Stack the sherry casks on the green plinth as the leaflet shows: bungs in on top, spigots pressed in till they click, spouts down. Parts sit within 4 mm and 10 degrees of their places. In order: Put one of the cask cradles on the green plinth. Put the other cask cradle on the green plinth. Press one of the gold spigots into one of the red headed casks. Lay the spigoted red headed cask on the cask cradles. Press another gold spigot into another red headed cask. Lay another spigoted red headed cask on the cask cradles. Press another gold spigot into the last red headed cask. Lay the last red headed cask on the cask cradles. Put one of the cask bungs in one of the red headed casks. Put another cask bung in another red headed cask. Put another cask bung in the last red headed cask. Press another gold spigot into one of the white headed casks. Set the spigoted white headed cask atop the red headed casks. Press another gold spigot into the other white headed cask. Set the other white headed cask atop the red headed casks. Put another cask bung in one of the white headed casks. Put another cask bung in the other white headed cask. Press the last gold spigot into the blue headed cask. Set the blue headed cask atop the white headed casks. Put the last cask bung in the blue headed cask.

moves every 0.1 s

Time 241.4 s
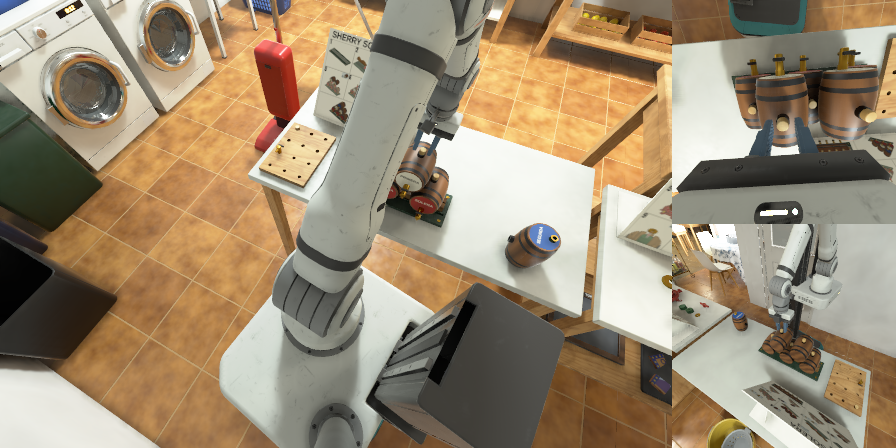C561 R559654392495600503411495545034e525530333 E445561

R470477503501500499500
R457480504501500498500
R446488507502500498500
R441496511503500498500
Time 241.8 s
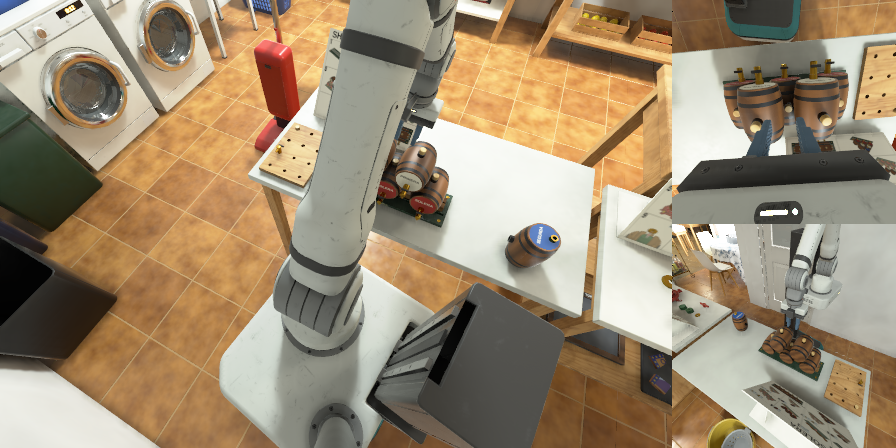C561 R543646394498600504411496545034e515524328 E445561

R440505515504500498500
R441511519504500497500
R443517522504500497500
R445521525504500497500
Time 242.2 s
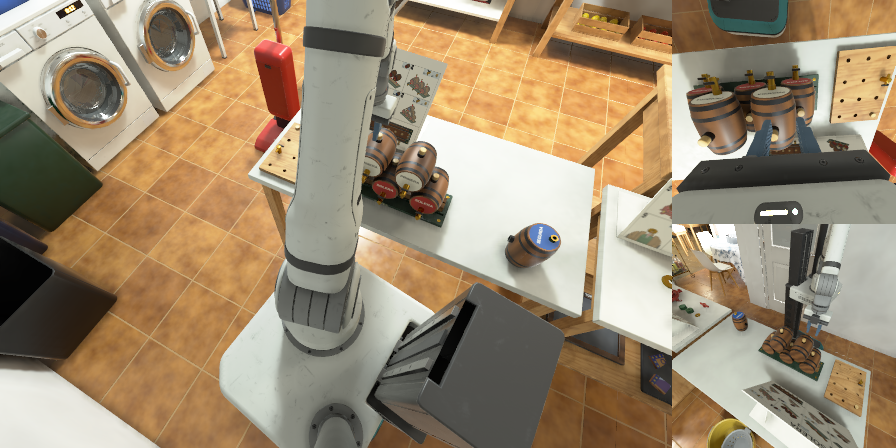C561 R519649401503600510410498545034e504524331 E445561

R447524527504500498500
R449527528504500498500
R450530529504500498500
R451531530504500498500
